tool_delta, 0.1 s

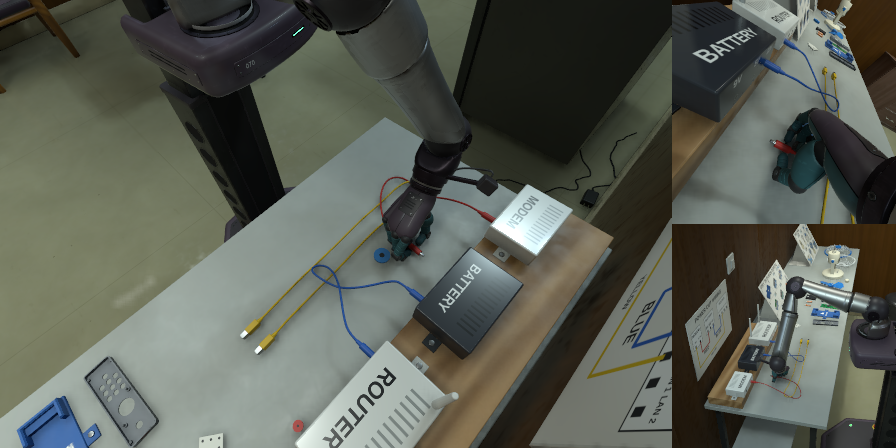R 112 626 322, 13 98 -14, -75 0 -67, 9, tips 17 30 105, 18 65 107, 6 44 74, -10 40 66, -21 39 59. Base. Camera 621, -6 85 53, 100 7 0

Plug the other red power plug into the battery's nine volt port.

R500501502500500500496t501504501i501496501m500500499r500500500l500500500 B500500500
